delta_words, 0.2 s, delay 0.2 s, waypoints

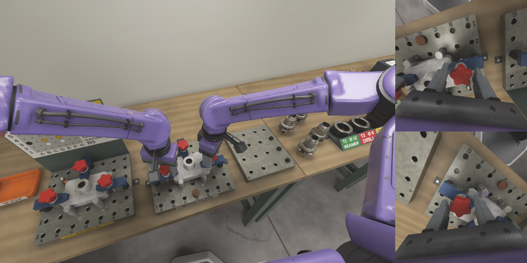R 46 510 323, 0 100 0, -47 0 -88, 52. L -105 510 274, 0 100 0, -99 0 15, 52. Base. Camera 588, 0 76 65, 100 0 0

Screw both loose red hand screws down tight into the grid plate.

R down 1 ccw 66 L ccw 66 B500500500
